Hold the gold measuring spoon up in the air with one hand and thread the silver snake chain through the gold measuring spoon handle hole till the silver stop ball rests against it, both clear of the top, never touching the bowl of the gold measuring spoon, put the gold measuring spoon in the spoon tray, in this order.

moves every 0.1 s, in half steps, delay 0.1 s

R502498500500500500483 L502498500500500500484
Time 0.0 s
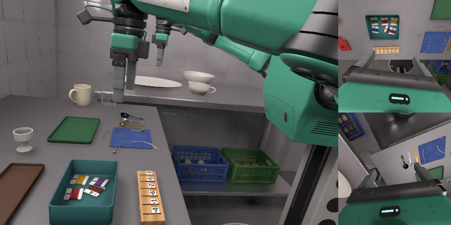C517 R492526509500600500496500400110e558483574 L479531377500600500504500600110e547489313

R499504496 L501502502500502500500
R496514489500498500476 L500510508500508500482
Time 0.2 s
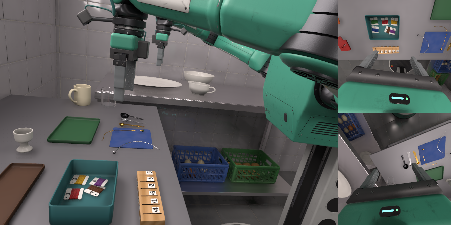C517 R492527509500600500496500400083e558484574 L479531377500600500505500600084e547489314

R487536474500494500500 L495524519500518500500
R477562458500490498483 L491540531500528500484
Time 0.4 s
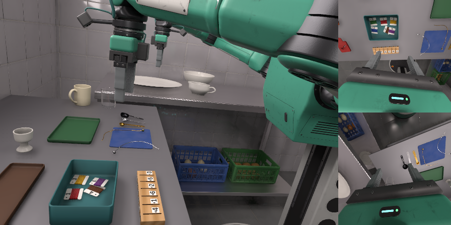C517 R491529507500600500498500400076e556485572 L478533379500600500510500599077e546490315

R469578448500488498500 L489552538500534500500
R466582445500488498483e451528454 L488556542500536500483
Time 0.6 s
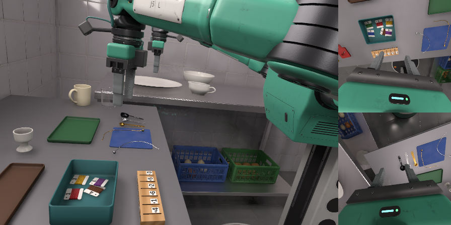C517 R486540500501600500504500400048e551488568 L477541384501600500526500597051e543492317

R468582443500488500500e450530449 L490554543500538502500
R470580444500488500483e451538447 L490552543500538502484
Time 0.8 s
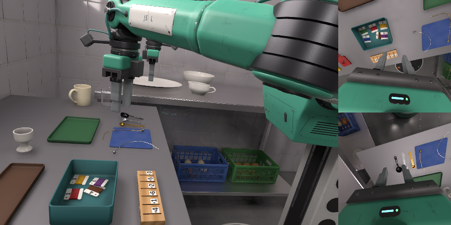C517 R483547495502600501507500400041e546491563 L475545388500600499536500593044e540495320

R470580444498488500500e453540446 L490554543502536500500
R468582443498488500500e454538440 L490556543500536500500
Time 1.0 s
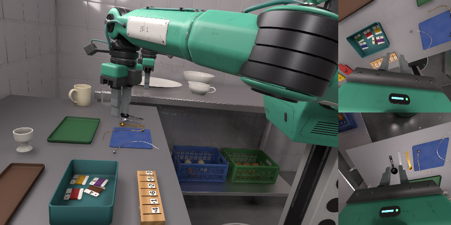C517 R479558488503600500513500401024e541495557 L474553393500600500551500586028e538497323

R466582443500488500500 L489554540500538500500
R468582443500486498500 L490554543500538500500e475524537
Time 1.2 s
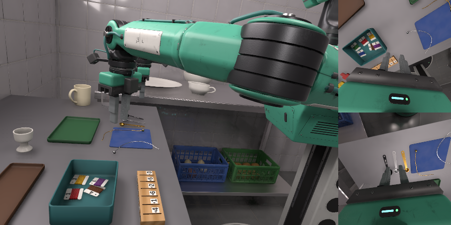C517 R476565483503600501516500401024e537499551 L473557397501600500560500580028e535500327

R471574448500488500500 L490554543501536502500e477520536
R476564455500490500500 L490554543501536502500e477528538
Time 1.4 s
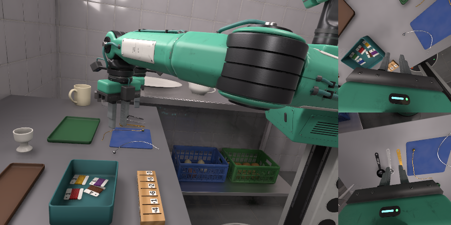C517 R473573477504600501521500402024e533503544 L471563401500600500570500571028e533502330

R483544469500494500500 L490554541500538500500e476534542
R491520486 L489554540500538500500e478534542
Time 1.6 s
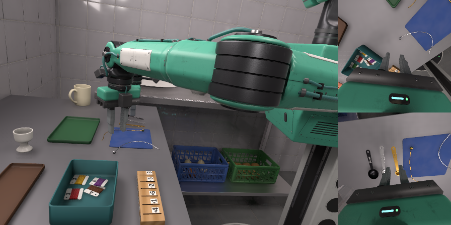C517 R470579473505600501523500403024e531507540 L470569406500600500580500560028e530505334

R499504498500498502500 L490550541500536502500e480528543
R502498500 L493544537500530502500
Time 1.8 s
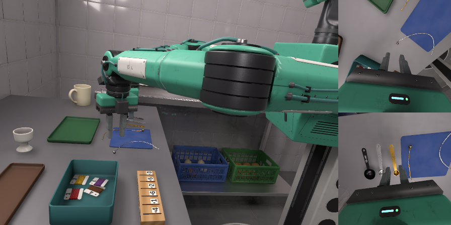C517 R470580473504600501524500403024e530507539 L469575410500600500587500549028e528508338

L496530526500522500500
L497514512
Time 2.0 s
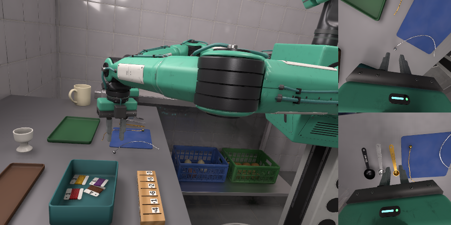C517 R470580473504600501524500403024e530507539 L468579413501600500591500541028e527511341

L500502502
L502500500500500502500
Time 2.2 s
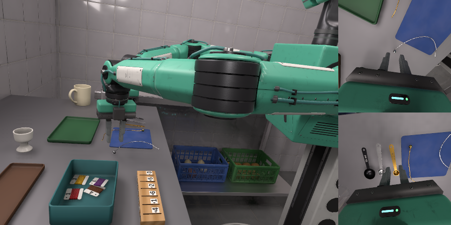C517 R470580473504600501524500403024e530507539 L468580413501600500592500540028e527511342

hold
hold
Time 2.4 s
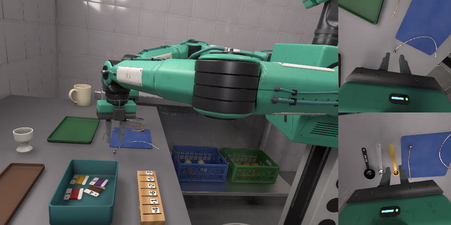C517 R470580473504600501524500403024e530507539 L468580413500600500592500540028e527511342

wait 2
L502496499
R504496499 L504494499
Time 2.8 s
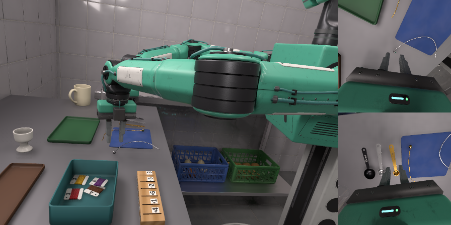C517 R470580473504600501524500403024e530507539 L468580413500600500592500540028e527511342

hold
R504496501
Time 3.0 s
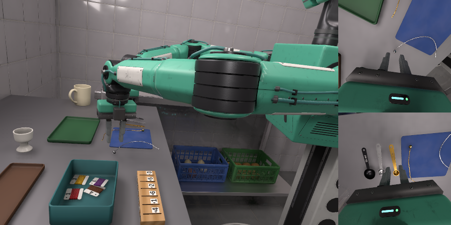C517 R470580473504600501524500403024e530507539 L468579413500600500592500540028e527511341

hold
hold
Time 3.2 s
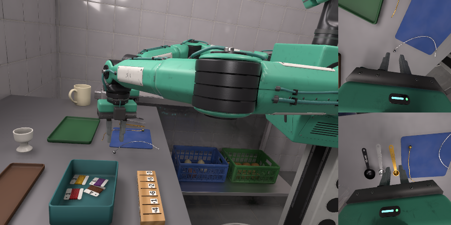C517 R470579473504600501524500403024e530507539 L468579413500600500592500540028e527511341

R502502500 L502502500
R502508500 L502508500
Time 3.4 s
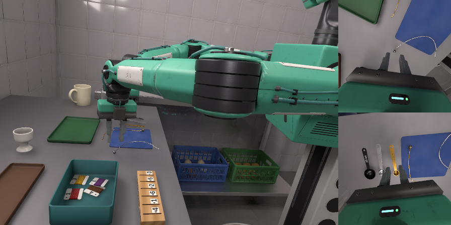C517 R470580473504600501524500403024e530507539 L468580413500600500592500540028e527511341

R502520500 L502522500
R501530502 L501532502
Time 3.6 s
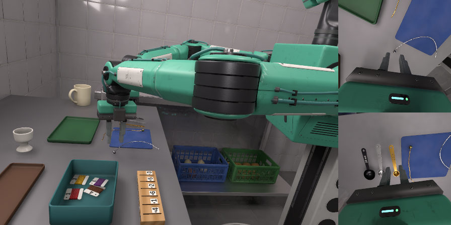C517 R470582473504600501524500403024e530508539 L468582413500600500592500540028e527512342

R501538502 L501538502
R502536500 L502536500
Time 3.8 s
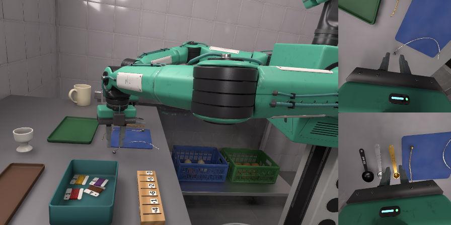C517 R470586473504600501524500403024e530511539 L468586414500600500592500540028e527514342

R502524500 L502526499
R502512500 L502514499
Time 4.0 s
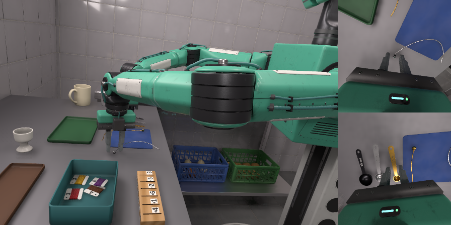C517 R470589473504600501524500403024e530513539 L468589414500600500592500540028e527516342

R502504500
hold
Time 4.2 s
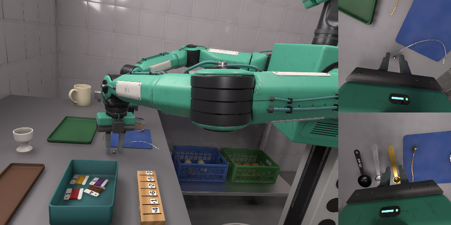C517 R470590473504600501524500403024e530513539 L468590413500600500592500540028e527517342

hold
R502498499500500500484 L502498500500500500479
hold
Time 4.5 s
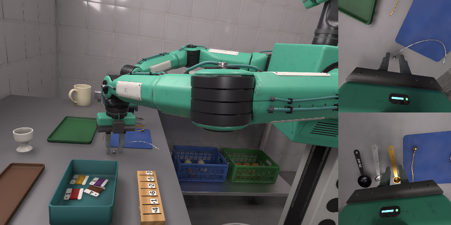C517 R470590473504600501524500403024e530513538 L468590413500600500592500540028e527517342

hold
hold
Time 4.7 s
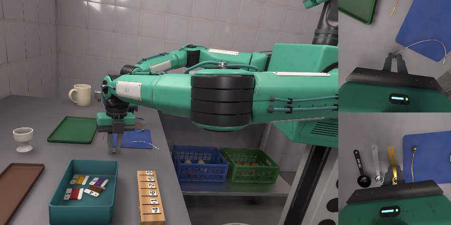C517 R470590473504600501524500403010e530513538 L468590414500600500592500540008e527517342

hold
L502498500500500500497
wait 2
R502492500 L502494500
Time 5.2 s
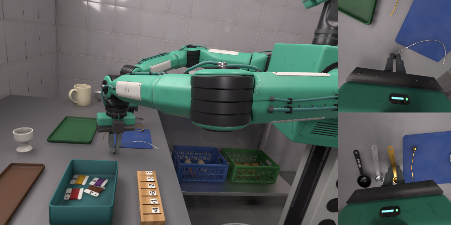C517 R470590473504600501524500403010e530513538 L468590414500600500592500540008e527517343

R502484500 L504486501
R502466500 L511468505e500482500
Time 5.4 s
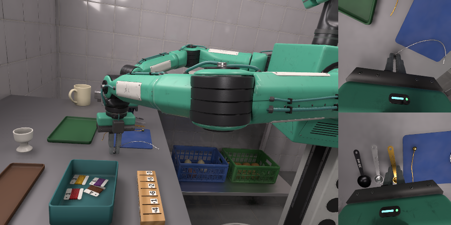C517 R470589473504600501524500403010e530513539 L468589414500600500592500540008e527516342

R504450501500500498500 L521452507502500500500e501474494
R504436499501500494500 L536438514505498503500e506472481
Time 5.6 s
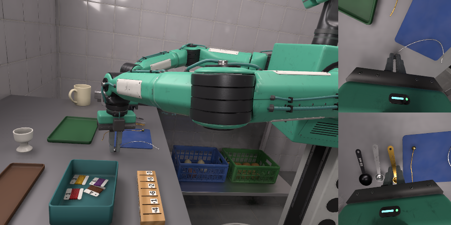C517 R470585473504600501524500403010e530509539 L469586414500600500592500540008e527513341

R505432495503502488500 L549432520507494506500
R507428487504504482500e488470462 L556426523511488507500
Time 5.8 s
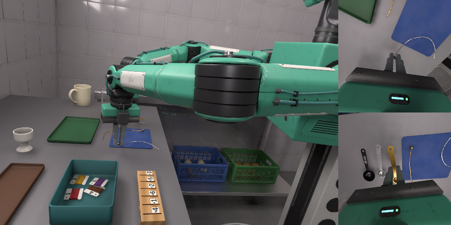C517 R470578473507600502524500403010e530507538 L473579416498600502591501541008e528510338

R512430482505508477500 L560424524516484510500
R518436477506512473500 L564426525518484510500
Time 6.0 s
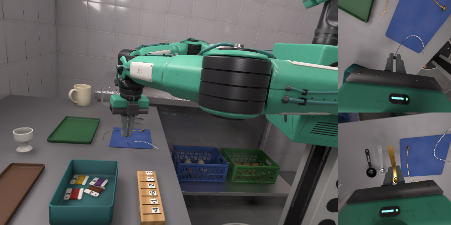C517 R471571472514599503522500403010e529503533 L479571419495600506589502546008e531507333

R519444474504518472500 L563426527518484510500
R520460474504522472500 L563424529518484510500e519470470
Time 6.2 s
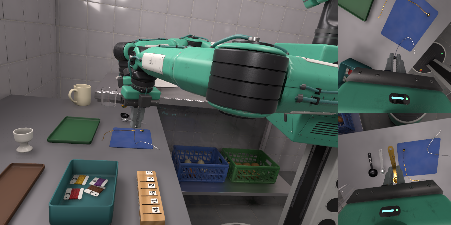C517 R473563468527596504515500401010e527502528 L487562422489598514585502552008e533504329

R522478474502526472500 L563426527518484510500
R525494473502526474500 L563426529518484512500
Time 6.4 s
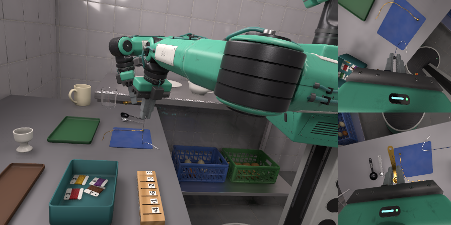C517 R475561466535594503508500400010e526503524 L492556424485597518583502556008e535501326

R525504471500528475500 L560430526518484512500
R525504471500528484500 L548436522518484510500
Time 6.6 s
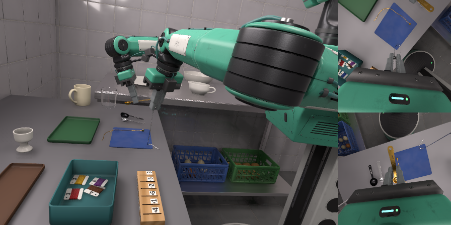C517 R477561463544590499498500400010e525505521 L499548427479595523579503561008e537498324

R525502473498528489500 L534444514517486508500
R523500472499526496500e503502507 L521452509513490507500
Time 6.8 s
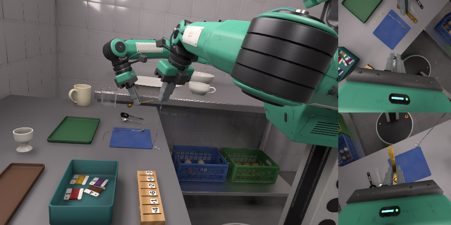C517 R480561459549587493485500401010e525507521 L504540429473592529574501567008e538496322

R523500472500528498500 L509458504507492506500e508482494
R523498472500528500500 L503456503503496503500e504478501
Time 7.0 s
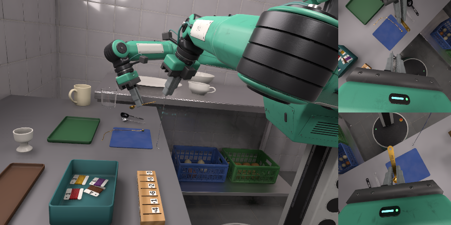C517 R482562457549587489478500402010e526506523 L505537429470590531573500569008e540495321

R523498471498528500500 L503450503e501478502
R523498471498528501500 L503440503e500476508
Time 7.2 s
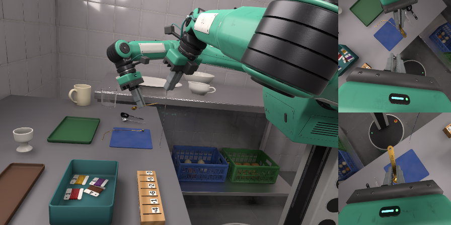C517 R484562453547587484468500405010e526506525 L505532429469590531572500570008e540492321

R525498471500528502500 L501426502e502468509
R527498471500526500500 L501416502e504462509
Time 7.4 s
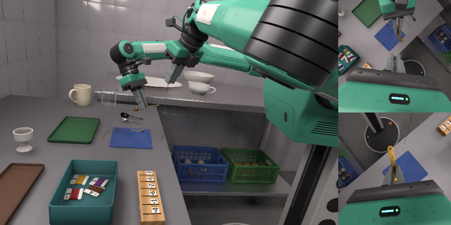C517 R486562450545587479458500409010e527505528 L505526429469590531572500570008e540488322

R527498471500526500500 L504410501
R525498471500528500500 L502408500
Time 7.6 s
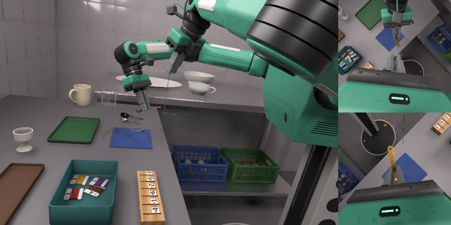C517 R489562447543587475450500414010e527505530 L505516429469590531572500570008e541484323

R525498471500528500500 L501412502
R523498472498524500500 L501426502
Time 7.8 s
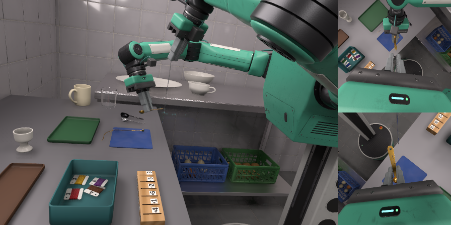C517 R491562443540587471441500420010e528505532 L505507429469590531572500570008e541480325

R522498474498522500500 L502442500
R519498480500518500500 L504466501e503484505
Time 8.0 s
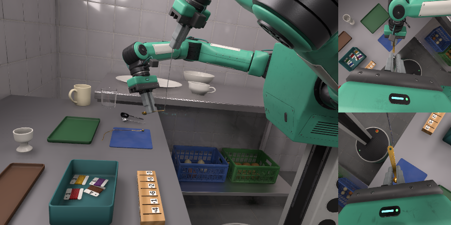C517 R494562441537587467434500425010e528505533 L505499429470590531572500570008e542477326

R513498487500512500500 L502484500
R508498494500506500500 L502494500
